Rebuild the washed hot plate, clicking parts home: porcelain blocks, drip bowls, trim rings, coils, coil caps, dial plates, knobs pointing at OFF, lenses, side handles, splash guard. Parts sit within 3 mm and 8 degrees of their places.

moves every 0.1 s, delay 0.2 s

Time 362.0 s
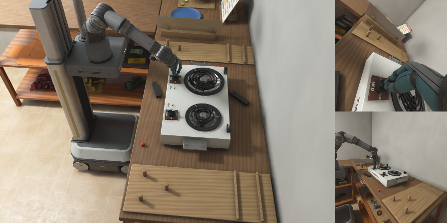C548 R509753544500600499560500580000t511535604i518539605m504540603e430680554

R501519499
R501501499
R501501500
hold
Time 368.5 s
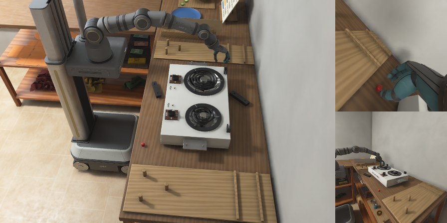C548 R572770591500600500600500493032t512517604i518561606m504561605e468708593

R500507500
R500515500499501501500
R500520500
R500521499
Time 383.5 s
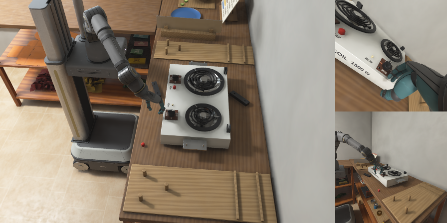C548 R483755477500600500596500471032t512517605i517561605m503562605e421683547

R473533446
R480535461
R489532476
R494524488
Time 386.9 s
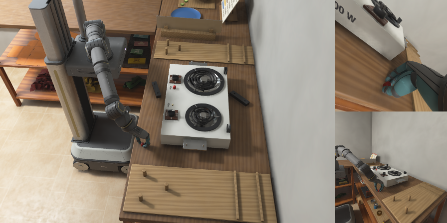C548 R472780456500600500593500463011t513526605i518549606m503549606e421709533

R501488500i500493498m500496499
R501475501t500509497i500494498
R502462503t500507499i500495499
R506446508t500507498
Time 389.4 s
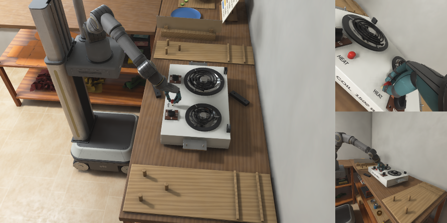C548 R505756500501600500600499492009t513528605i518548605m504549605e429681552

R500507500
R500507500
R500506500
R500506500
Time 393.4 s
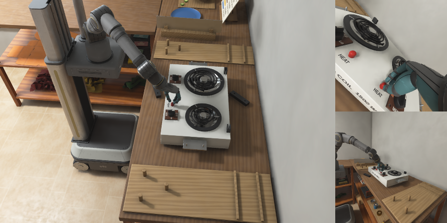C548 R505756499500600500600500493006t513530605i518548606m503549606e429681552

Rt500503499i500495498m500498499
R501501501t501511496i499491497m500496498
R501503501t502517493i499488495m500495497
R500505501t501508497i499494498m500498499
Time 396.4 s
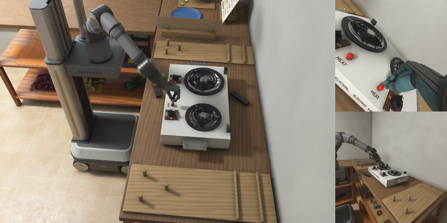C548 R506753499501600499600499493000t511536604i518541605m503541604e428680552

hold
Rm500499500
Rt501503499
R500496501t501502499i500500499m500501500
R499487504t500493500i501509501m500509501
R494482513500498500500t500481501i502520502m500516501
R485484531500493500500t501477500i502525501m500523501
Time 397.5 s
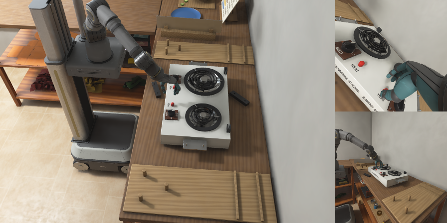C548 R500748512502600499600498502040t512513604i519566607m503565606e422672560

R465520575500479501500t501500501i499499499
R470529564501484501500
R477534549501490501500
R484533532
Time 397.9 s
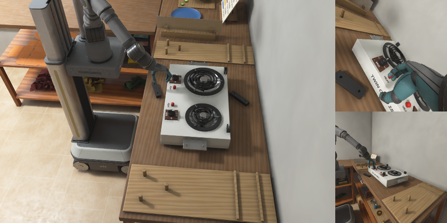C548 R489753535501600498597499523042t513512605i518567606m503566606e415665571

R490525519
R494515510
R497508504500499500500
hold
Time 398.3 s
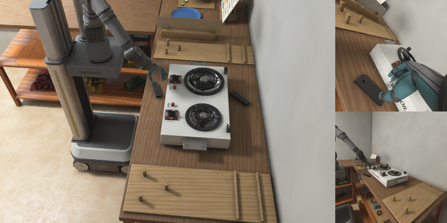C548 R485762543501600499596499527042t513512605i518567605m503566606e414665571

hold
R501500500
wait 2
R500509500
R499518501501501501500
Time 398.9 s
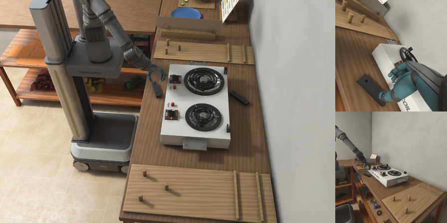C548 R485763543501600499596499527042t513512605i518567605m503566606e414665571

R499527501
R499531501
R499530501501500501500
R499526501
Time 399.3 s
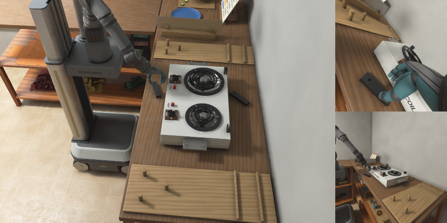C548 R484768544500600500596500527042t513512605i518567605m503566606e415666568

R500522500
R500518500
R500513500
hold
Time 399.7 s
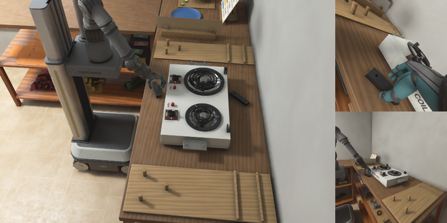C548 R484777544500600501596500527042t513512605i518567605m503566606e416670561

hold
hold
hold
Rt500503500i500497500m500496500
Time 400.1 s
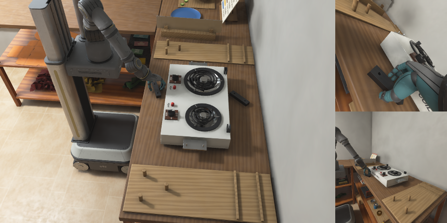C548 R484779544500600500596500527042t513512605i518567605m503566606e416672558

Rt500505500i500495500m500494500
Ri500495500
Rt500505500i500495500m500494500
Rt500505500i500495500m500494500
Rt500505500i500495500m500494500
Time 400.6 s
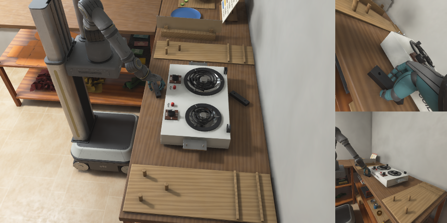C548 R484779544500600500596500527033t513516605i518562605m503561606e416672558

Rt500505500i500494500m500494500
Rt500501500i500494500m500498500
Ri500494500m500499499
R501500500t500506498i500498499m501497498
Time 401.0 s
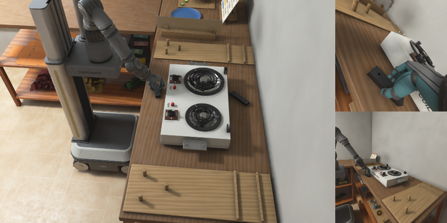C548 R484779544500600500596500527024t513520605i518556606m503556606e416672558

Rt501514497i500496498m501495498
Rt501519495i500493497m500494498
R501499500i499491497
R500495500m500493498
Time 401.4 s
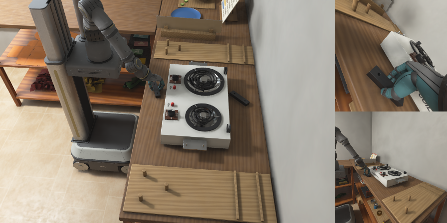C548 R484779544500600500596500527022t513521605i518555605m504555606e417672558

R500489500
R501478499
R503467497
R511454489
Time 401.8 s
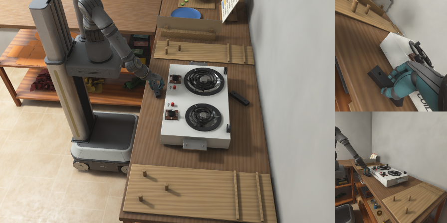C548 R484777544500600500596500527021t513522605i517555605m503555606e416671559

R520445480500502500500
R528445470500509500500
R533450466500518500500
R535460464500530500500
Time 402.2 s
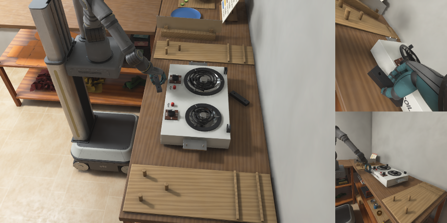C548 R488764540500600500597500526021t513522605i517555605m503555606e416667567

R535468465500540500500
R532475468500546500500
R529480472499548500500
R527484475499546499500
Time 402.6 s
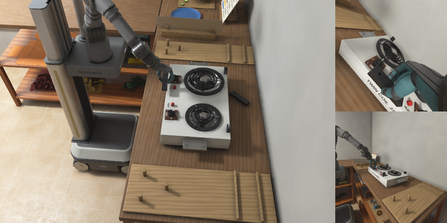C548 R499751528499600501599502488021t513522605i517555605m503555606e420666571

R525487476499541498500
R521490479499532498500
R517493483499523499500
R511496489499514500500
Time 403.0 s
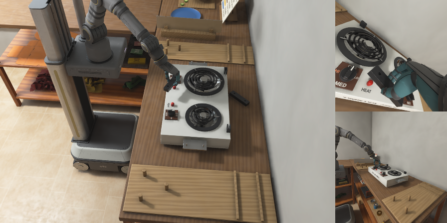C548 R507746520499600501584501446021t513522605i517555605m503555606e428666576

hold
hold
hold
hold
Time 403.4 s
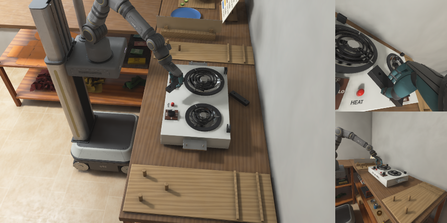C548 R509745518500600500577501437021t513522605i517555605m503555606e431668577

hold
hold
B502494500
B506483500
B510469500
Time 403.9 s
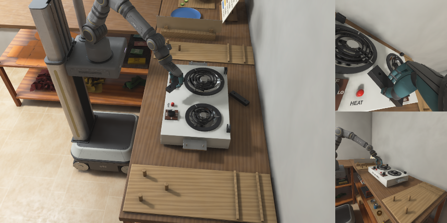C548 R509745517500600500577500436021t513522605i517555605m503555606e431668576

B514458500
B517450500
B519444501
B520440501
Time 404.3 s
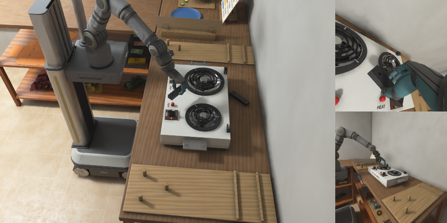C548 R513745500500600500577500436021t513522605i517555605m503555606e436668559

R500500499 B520438500
B519440500
B518445500
B516452500
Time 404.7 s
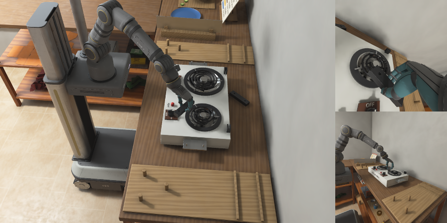C548 R519745477500600500577501437021t513522605i517555605m503555606e441668540

B513462500
B509473500
B505485500
hold
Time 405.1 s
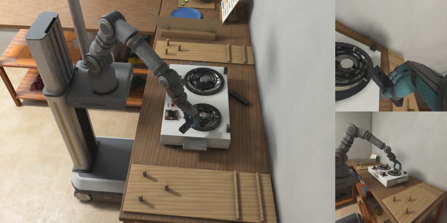C548 R524746457500600501577501437021t513522605i517555605m503555606e446668518

hold
hold
hold
hold
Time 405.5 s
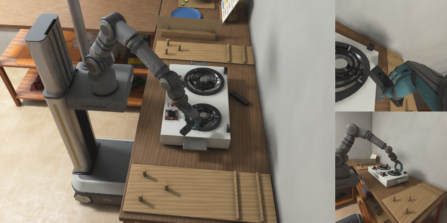C548 R525745455500600500577500437021t513522605i517555605m503555606e447668515

R501501498500504500500
R502504496500509500500
R503508493500518500500
R505512489500527500500
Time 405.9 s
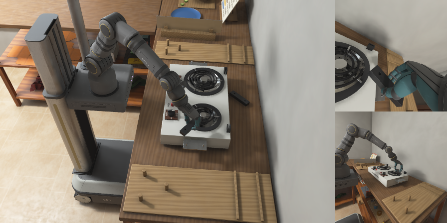C548 R525746455500600500575501434021t513522605i517555605m503555606e448668515

R507517485500536500500
R508519482499543500500
R509519481499546500500
R509518482498546500500
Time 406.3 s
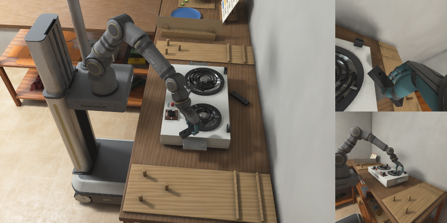C548 R526750451499600502555502416021t513522605i517555605m503555606e454670518

R508516484498540500500
R506514487498533500500
R504510491499523500500t499516495i501491497
R503507494499516500500
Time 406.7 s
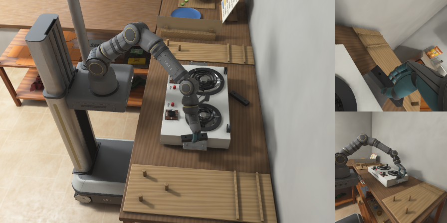C548 R529756445500600501507501400021t513522605i517555605m503555606e470684522

hold
hold
R500501499500502500500
Rt502516496i499492498
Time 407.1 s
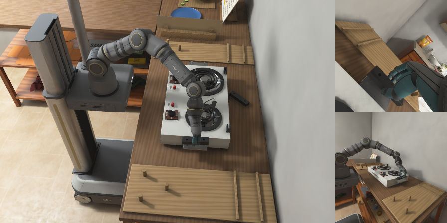C548 R530758444500600500493500400021t512521604i519555605m503555606e474688521

hold
hold
hold
R500501500501501501500
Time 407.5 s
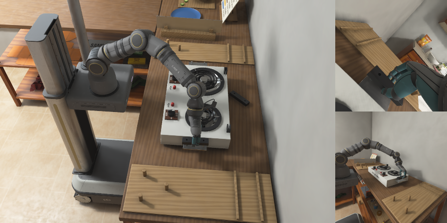C548 R530758444500600500492500400021t513521605i518555605m503555606e474689521

R500504499501501502500
R501506499501502503500
R501507499501502503500
R501507499
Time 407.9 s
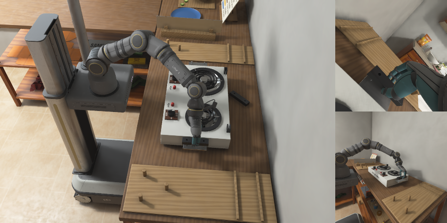C548 R530759444498600501491500400021t513521605i518555605m503555606e474690521

R500507500
R500507500
R500507500
R500507500
